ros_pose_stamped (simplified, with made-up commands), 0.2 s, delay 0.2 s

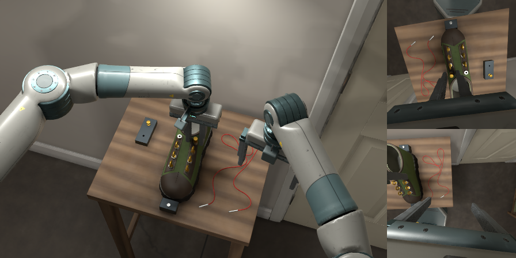R 650 -272 227, 0 0 -100, 0 -100 0, 128. L 702 -43 126, 0 0 -100, -19 98 0, 28. Base. Camera 96 -354 1279, 47 24 -85, 47 -88 1
right_pose: {position: {x: 0.6502, y: -0.2716, z: 0.2268}, orientation: {x: -1.000, y: 0.000, z: 0.001, w: 0.000}}
right_gripper: {position: 0.1280}
left_pose: {position: {x: 0.7021, y: -0.0428, z: 0.1259}, orientation: {x: -0.095, y: 0.995, z: 0.000, w: 0.002}}
left_gripper: {position: 0.0278}
base: {forward: 0.0000, left: 0.0000, turn_left: 0.000}

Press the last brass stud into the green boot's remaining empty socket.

right_pose: {position: {x: 0.6502, y: -0.2717, z: 0.2269}, orientation: {x: -1.000, y: 0.000, z: 0.002, w: 0.000}}
left_pose: {position: {x: 0.7016, y: -0.0415, z: 0.1385}, orientation: {x: -0.095, y: 0.995, z: 0.000, w: 0.002}}
left_gripper: {position: 0.0308}
base: {forward: 0.0002, left: 0.0000, turn_left: 0.000}
